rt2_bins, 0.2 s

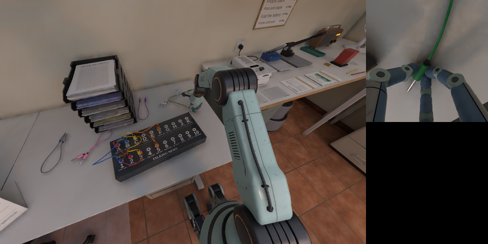R 620 -101 750, 14 7 -99, 44 -90 0, 7, tips 0 -23 146, 5 2 147, -5 1 146. Base. Camera 54 184 1394, 58 -21 -79, -34 -94 0

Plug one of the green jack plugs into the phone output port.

0 123 125 124 128 128 128 238 128 128 128 128 128 128 128 128 128 128 128 128
